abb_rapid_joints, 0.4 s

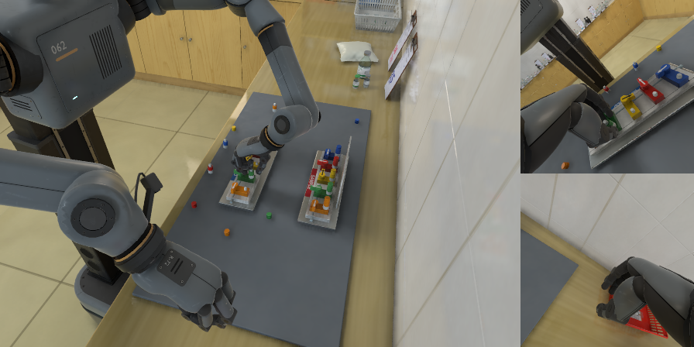R joints 99 94 -112 114 72 -38 49, 611 -352 251, 1 1 -100, 100 3 1, 28, tips 17 24 123, 25 68 125, 6 69 124, -13 40 67. L joints 93 38 -125 71 -35 78 30, 472 115 75, 1 1 -100, 100 9 1, 19, tips 19 -30 123, 25 -66 125, 6 -66 124, -13 -41 62. Torso joints 700. Base. Camera 786 -546 755, -29 66 -69, 92 40 0
T_ROB_R: MoveAbsJ [99.0,94.2,-111.7,113.6,71.9,-37.7,49.2], vmax, fine, tool0;
T_ROB_R: g_MoveTo 27.6;
T_ROB_R: Set_thumb [16.7,24.5,123.3];
T_ROB_R: Set_index [25.5,68.4,125.1];
T_ROB_R: Set_middle [5.6,68.7,124.5];
T_ROB_R: Set_ring [-13.1,40.2,66.5];
T_ROB_L: MoveAbsJ [92.6,37.9,-125.3,71.5,-35.3,77.7,29.8], vmax, fine, tool0;
T_ROB_L: g_MoveTo 19.5;
T_ROB_L: Set_thumb [19.4,-29.9,123.3];
T_ROB_L: Set_index [25.2,-65.8,124.8];
T_ROB_L: Set_middle [5.6,-66.0,124.2];
T_ROB_L: Set_ring [-13.2,-40.5,61.6];
Set_torso [699.8];
Set_base [0.0,0.0,0.0];

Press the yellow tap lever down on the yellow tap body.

T_ROB_R: MoveAbsJ [99.0,94.3,-111.7,113.7,72.0,-37.7,49.1], vmax, fine, tool0;
T_ROB_R: g_MoveTo 27.7;
T_ROB_R: Set_thumb [16.6,24.5,123.2];
T_ROB_R: Set_index [25.4,68.5,125.0];
T_ROB_R: Set_middle [5.6,68.8,124.4];
T_ROB_R: Set_ring [-13.3,39.8,66.3];
T_ROB_L: MoveAbsJ [93.8,39.2,-124.9,73.0,-35.0,78.0,31.0], vmax, fine, tool0;
T_ROB_L: g_MoveTo 13.3;
T_ROB_L: Set_thumb [17.0,-32.1,123.3];
T_ROB_L: Set_index [25.2,-61.4,124.8];
T_ROB_L: Set_middle [5.6,-63.0,124.2];
T_ROB_L: Set_ring [-13.4,-40.0,66.0];
